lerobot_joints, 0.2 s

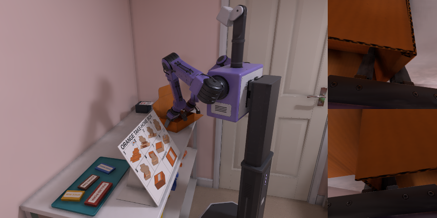R joints 103 37 40 110 -124 -51 112, 524 -181 25, 50 2 -87, -4 100 0, 6. L joints 117 -8 30 103 -105 -40 138, 508 40 42, 50 2 -86, -3 100 0, 30. Torso joints 837. Base. Camera -402 1103 671, 62 -70 -34, -76 -65 -4
{"right_j1.pos": 103.1, "right_j2.pos": 36.6, "right_j3.pos": 39.8, "right_j4.pos": 110.2, "right_j5.pos": -123.5, "right_j6.pos": -50.5, "right_j7.pos": 112.2, "right_grip.pos": 7, "left_j1.pos": 117.5, "left_j2.pos": -8.1, "left_j3.pos": 29.6, "left_j4.pos": 103.5, "left_j5.pos": -104.8, "left_j6.pos": -40.3, "left_j7.pos": 138.4, "left_grip.pos": 32, "t1.pos": 837.4, "forward.pos": 0.0, "left.pos": 0.0, "turn_left.pos": 0.0}

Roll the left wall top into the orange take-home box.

{"right_j1.pos": 102.4, "right_j2.pos": 36.4, "right_j3.pos": 39.9, "right_j4.pos": 109.6, "right_j5.pos": -124.4, "right_j6.pos": -50.2, "right_j7.pos": 112.6, "right_grip.pos": 0, "left_j1.pos": 117.3, "left_j2.pos": -10.4, "left_j3.pos": 28.7, "left_j4.pos": 102.0, "left_j5.pos": -99.7, "left_j6.pos": -41.7, "left_j7.pos": 134.6, "left_grip.pos": 23, "t1.pos": 837.3, "forward.pos": 0.0, "left.pos": 0.0, "turn_left.pos": 0.0}
